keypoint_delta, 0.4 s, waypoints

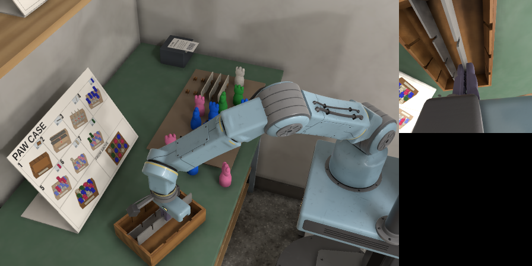R -88 980 724, -1 100 0, 73 1 -68, 2. Base. Camera 1866, 0 68 73, 100 -1 0

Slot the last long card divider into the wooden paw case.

R499511501506501495499500501 B500501500
